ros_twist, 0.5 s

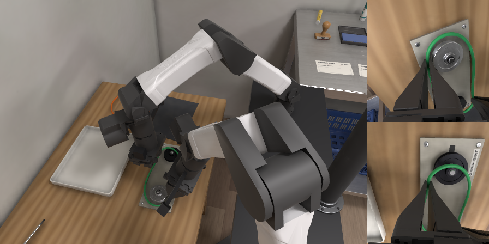R 405 -55 37, -8 1 -100, -99 7 8, 4. L 334 70 24, 33 -6 -94, 93 -15 33, 4. Camera 194 410 707, 19 -66 -73, -97 -24 -3

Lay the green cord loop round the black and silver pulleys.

right_twist: {linear: {x: -0.007, y: -0.033, z: 0.009}, angular: {x: 0.02, y: -0.02, z: -0.06}}
right_gripper: {position: 0.002}
left_twist: {linear: {x: -0.001, y: -0.042, z: -0.005}, angular: {x: -0.24, y: 0.06, z: -0.14}}
left_gripper: {position: 0.002}
